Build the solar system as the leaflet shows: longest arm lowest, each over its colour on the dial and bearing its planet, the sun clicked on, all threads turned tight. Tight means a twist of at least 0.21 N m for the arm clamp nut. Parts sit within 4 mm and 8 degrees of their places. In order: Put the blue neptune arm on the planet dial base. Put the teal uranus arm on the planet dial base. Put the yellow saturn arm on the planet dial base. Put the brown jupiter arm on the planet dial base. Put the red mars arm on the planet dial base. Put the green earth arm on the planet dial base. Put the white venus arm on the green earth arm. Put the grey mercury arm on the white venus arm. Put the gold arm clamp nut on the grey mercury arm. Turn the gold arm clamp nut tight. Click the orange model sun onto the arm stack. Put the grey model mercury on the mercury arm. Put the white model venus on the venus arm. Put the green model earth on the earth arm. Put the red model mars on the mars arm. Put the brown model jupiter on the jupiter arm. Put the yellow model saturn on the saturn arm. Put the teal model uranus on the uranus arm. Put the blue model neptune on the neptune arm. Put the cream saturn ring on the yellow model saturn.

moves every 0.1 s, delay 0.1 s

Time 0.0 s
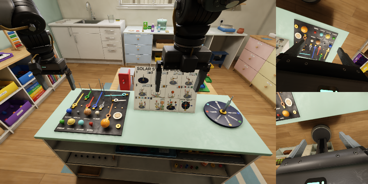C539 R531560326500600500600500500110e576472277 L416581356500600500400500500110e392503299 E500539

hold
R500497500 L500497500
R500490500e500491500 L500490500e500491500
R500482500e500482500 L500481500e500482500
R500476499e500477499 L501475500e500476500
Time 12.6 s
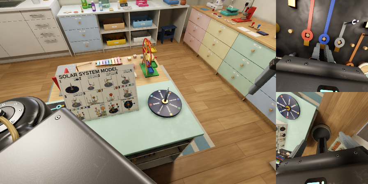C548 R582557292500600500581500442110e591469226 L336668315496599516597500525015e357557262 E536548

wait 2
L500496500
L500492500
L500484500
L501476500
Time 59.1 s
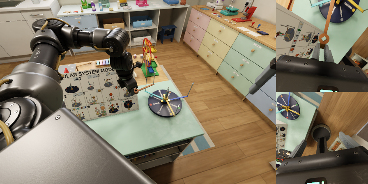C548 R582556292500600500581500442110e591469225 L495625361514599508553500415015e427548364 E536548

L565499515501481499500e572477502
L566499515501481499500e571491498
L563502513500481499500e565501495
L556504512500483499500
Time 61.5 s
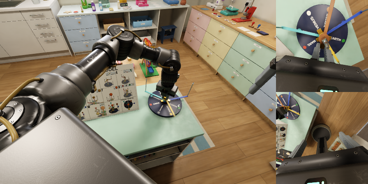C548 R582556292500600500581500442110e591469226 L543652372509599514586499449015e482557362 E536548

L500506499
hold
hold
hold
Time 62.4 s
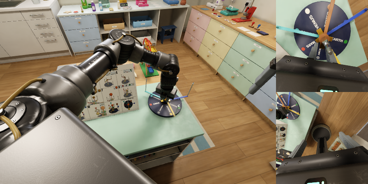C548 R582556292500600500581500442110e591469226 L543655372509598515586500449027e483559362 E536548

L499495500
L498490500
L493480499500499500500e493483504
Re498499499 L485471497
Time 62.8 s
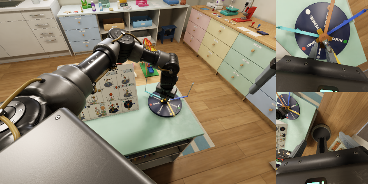C548 R582556292500600500581500442110e591469226 L543653372509598515586500449027e482558362 E536548

L472464495499497500500
L461461494499496500500
L449469492499495501500
L442477491499494501500
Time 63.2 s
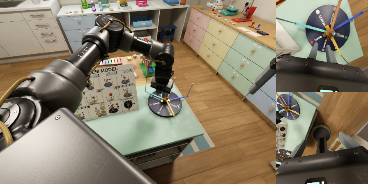C548 R582556292500600500581500442110e590469226 L532640370509598515588499453027e471547365 E536548

L437488490498494501500
L433495489498493501500e442489500
L431499488498493502500e443489496
L430500486498493502500
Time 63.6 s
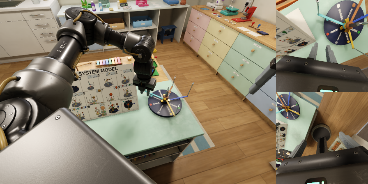C548 R582556292500600500581500442110e590469225 L507633366507599515592499460027e448542367 E536548

L430502486498493501500
L431503486498493501500
L431506485498493501500
L432507485498493501500
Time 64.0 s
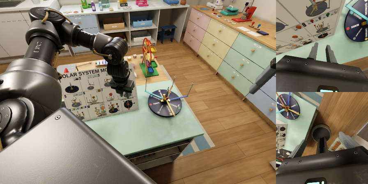C548 R582556292500600500581500442110e590469225 L479634361505599513595499470027e421543362 E536548

L433508485498493501500
L433509484499493501500
L433508483499493501500
L433505482499494501500
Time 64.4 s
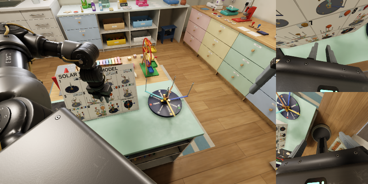C548 R582556292500600500581500442110e590469225 L451637355503599511598499479027e392550347 E536548

L434502482500493500500e443520430
L434501481500493500500e450509426
L433501480500493501500e460493427
L433500480500493501500e470478431
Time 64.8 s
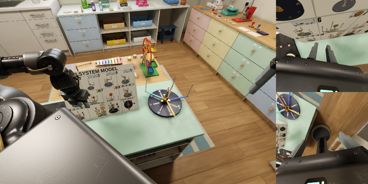C548 R582556292500600500581500442110e590469225 L424639347502599511599499489027e368557318 E536548

L434499480500493501500e478466434
L434499480500493501500e485470438
L435501479500493500500
L435505478500493500500
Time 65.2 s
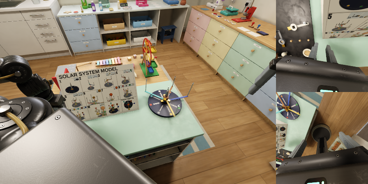C548 R582556292500600500581500442110e590469226 L396639339500599510600500499027e358546291 E536548

L436510478500493500500e497498453
L438513477499494500500e499503462
L438517476499493500500e500505468
L438519476500493501500e501507476
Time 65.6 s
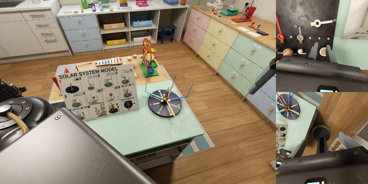C548 R582556292500600500581500442110e590469226 L369642330500600509600499508027e357545271 E536548

L438520476500493501500e501510483
L438519476500494501500e500510488
Re500499500 L442519477500494500500e500512495
L447520478500494501500
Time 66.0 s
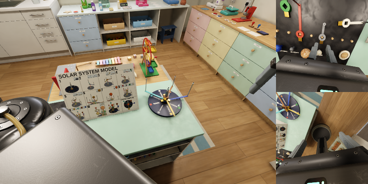C548 R582556292500600500581500442110e590469226 L344650320499600509598499518027e357549263 E536548

L459519483500495501500
L471515488500497501500
L484512494
L493508498
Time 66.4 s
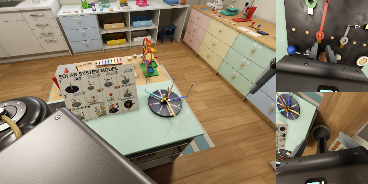C548 R582556292500600500581500442110e590469225 L326658312498600509597500524027e357553264 E536548

hold
L500501500
hold
hold
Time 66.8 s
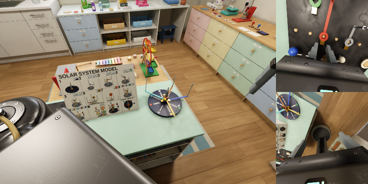C548 R582556292500600500581500442110e590469225 L324660311498600509597500525027e357555265 E536548

L500504500
L500508501500499500500
L500514501
L500517501
L501515500
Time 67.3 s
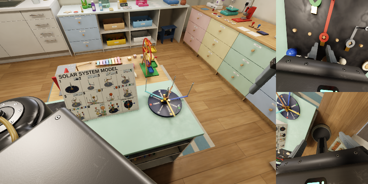C548 R582556292500600500581500442110e590469226 L324663311498600509597500525027e357557266 E536548

L501510500
L500504500
hold
hold
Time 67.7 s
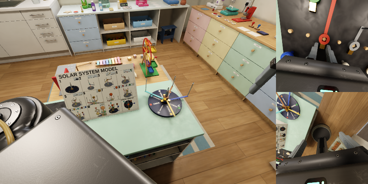C548 R582556292500600500581500442110e590469225 L324668311498600509597500525027e357561267 E536548

L500500500500500500480
hold
hold
hold
hold
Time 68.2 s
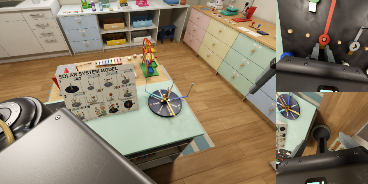C548 R582556292500600500581500442110e590469225 L324668311498600509597500525015e357561267 E536548

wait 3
L500496500
L501492500
L503486500
L506480501500498500500e500487492
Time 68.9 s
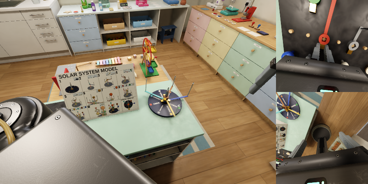C548 R582556292500600500581500442110e590469225 L324667311498600509597500525015e357560267 E536548

L516476505500494500500e500486489
Re500500500 L527474509500489500500e501487488
Re499500500 L542475515499485499500e501489490
L553476518499481499500
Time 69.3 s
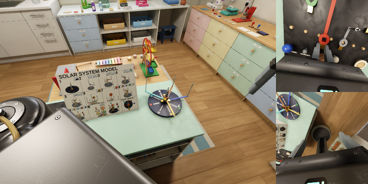C548 R582556292500600500581500442110e590469226 L330658314497600508594500533015e357554263 E536548

L559477521499478499500
L561478521499477499500
L562478522499477499500
L563479521498477498500e499486536
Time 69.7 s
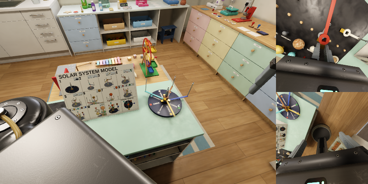C548 R582556292500600500581500442110e590469226 L353648322495600506580500560015e357551263 E536548

L564482521498477498500e501478548
L566485520498476497500e504480554
L567490520499476497500e509485560
L568494520499476497500e512494563
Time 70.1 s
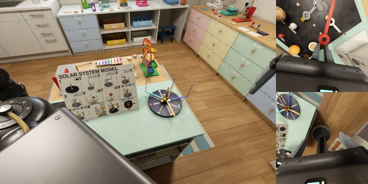C548 R582556292500600500581500442110e590469226 L379640330495600503556500583015e357544281 E536548

L568498519499476498500e517499568
L569500520499475498500
L569501519499475498500
L568500519500475498500
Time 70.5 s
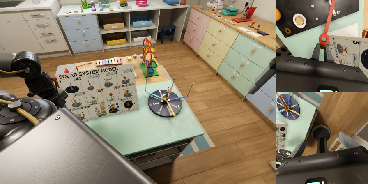C548 R582556292500600500581500442110e590469226 L407638339498600501525500597015e364543308 E536548

L568499518500476498500
L567499517500479499500
Re500500499 L558497514500484500500e545519552
L547495512500490500500e540506541
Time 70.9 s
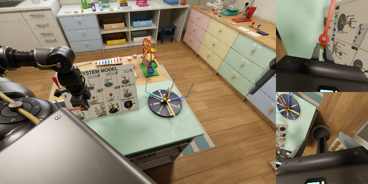C548 R582556292500600500581500442110e590469226 L435638346500600500492500600015e379554334 E536548

L541493512500493500500e538496534
L546491512500495500500e546490537
Re500501500 L556486514500497500500e558480538
L563481516500498501500e568468536
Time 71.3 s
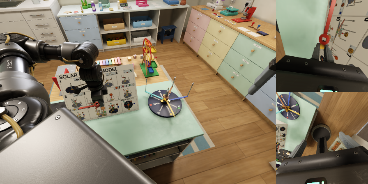C548 R582557292500600500581500442110e590469226 L454636351500600500481500598015e397555350 E536548

L564478517500499502500e572459529
L563480517500499502500e574454520
L564484518500499502500e573460514
L564490518e572476508
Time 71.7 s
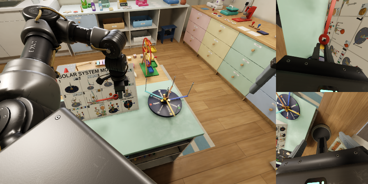C548 R582556292500600500581500442110e589468225 L480627358497600499479500598015e425538363 E536548

L565495519499499501500
L566499519499499502500
L567500519500499502500
L567500519
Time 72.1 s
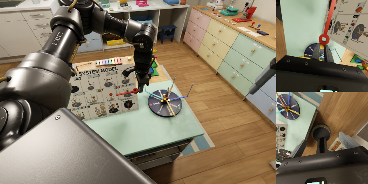C548 R582556292500600500581500442110e590469225 L507625366494600498477501597015e455532365 E536548

L566500519500499501500e572504484
L565501519500499501500
L562502519
L552504516
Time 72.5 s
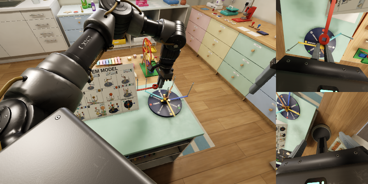C548 R582556292500600500581500442110e590469225 L534625374492600497476501597015e486534359 E536548

L539506512501499500500
L524507508
L511506504
L502504502
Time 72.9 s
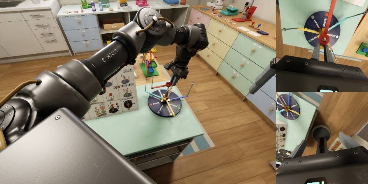C548 R582556292500600500581500442110e589469225 L552627379492600497475500597015e507541348 E536548

hold
hold
hold
L500502499
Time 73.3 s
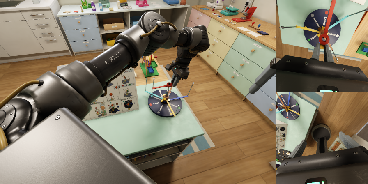C548 R582556292500600500581500442110e590469225 L553628380492600498475500597015e509542347 E536548

L500505499
L500511499
L500516499
L499521499
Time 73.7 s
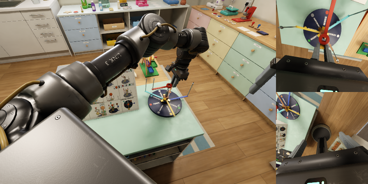C548 R582556292500600500581500442110e590469225 L553630380492600498475500597015e509544347 E536548

L500523499
L500522500
L500522500
L499523500
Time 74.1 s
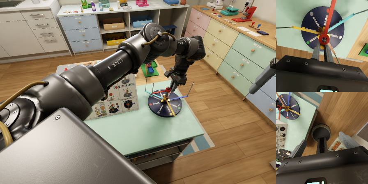C548 R582556292500600500581500442110e590469225 L553639379492600498475500597015e510550347 E536548

L500525500
L500523500
L500518500
L500511500
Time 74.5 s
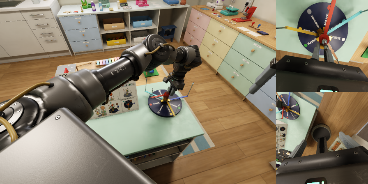C548 R582556292500600500581500442110e590469225 L553649379492600498475500597015e512558345 E536548

L500506500
hold
hold
hold
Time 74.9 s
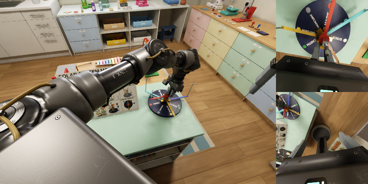C548 R582556292500600500581500442110e590469226 L553652380492600498475500597015e513561344 E536548

L500501500500500500512
hold
hold
hold
L500499500
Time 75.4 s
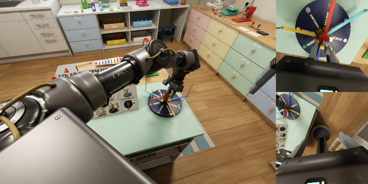C548 R582556292500600500581500442110e590469225 L553652379492600498475500597027e513561344 E536548

L500495499
L500489500
L500477500
L499465500e492469507
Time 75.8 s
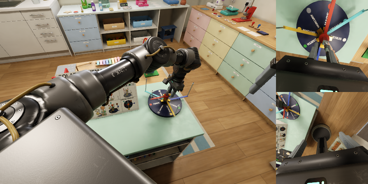C548 R582556292500600500581500442110e590469225 L553649379492600498475500597027e512559345 E536548

L496453499
L490449498
L479455495
L466466492
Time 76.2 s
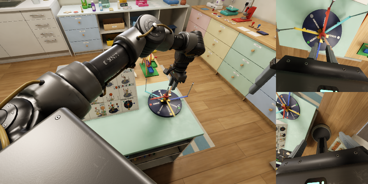C548 R582556292500600500581500442110e590469226 L550631379492600499475499597027e506545349 E536548

L451480489e439471527
L440491486499501499500e432474525
L433498483499504499500e428480521
L432500482499508499500
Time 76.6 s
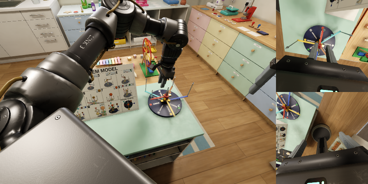C548 R582556292500600500581500442110e590469225 L530623374493600499476499597027e484532359 E536548

L433500483500515498500
L433500483499522498500
L433502483499529498500
L434505483499533499500
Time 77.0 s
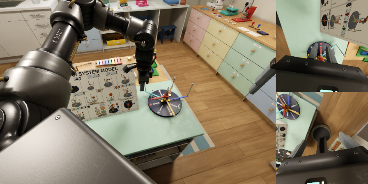C548 R582556292500600500581500442110e590469225 L502623367496600500500500600027e453528364 E536548

L434509483499535499500
L436514484499535499500
L438519484499534499500
L437523484498534499500
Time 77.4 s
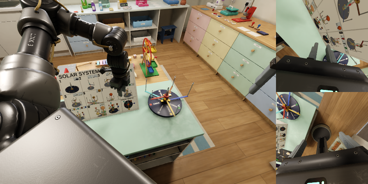C548 R582556292500600500581500442110e590469226 L476628360499600501548499588027e425532362 E536548

L437522484498534500500
L436519483499533500500
L436514483500528500500
L437510483500522500500
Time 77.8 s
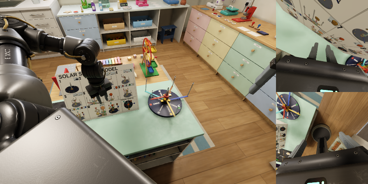C548 R582556292500600500581500442110e590469225 L449636353500600500583500556027e397543350 E536548

L443505485500515500500
Re500500500 L448502488500508501500e457523448
L449501489501504501500e464508450
L441500488502503502500e465495443
